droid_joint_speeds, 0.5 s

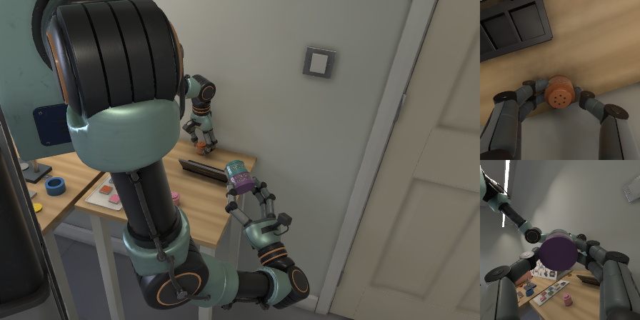R joints 2 -2 54 111 -102 -14, 363 -10 239, 2 90 43, 95 11 -29, 47, tips 0 -36 145, 12 28 146, -12 28 146. L joints 15 24 53 21 -68 -82, 467 467 25, 5 6 -100, -37 93 4, 36, tips 0 27 145, 12 -26 147, -12 -26 147. Torso joints 871. Base. Camera 4 -591 804, 41 70 -58, 88 -46 7

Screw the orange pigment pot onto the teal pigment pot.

[-0.01, 0.00, 0.02, 0.00, 0.01, -0.09, 0.75, 0.000, 0.000, 0.000, 0.000, 0.000, 0.000, 0.000, 0.000, 0.000, -0.04, 0.03, 0.12, 0.02, -0.09, 0.12, 0.84, 0.000, -0.026, -0.013, 0.000, 0.023, -0.010, 0.000, 0.025, -0.010, 0.000, 0.000, 0.000, 0.000]
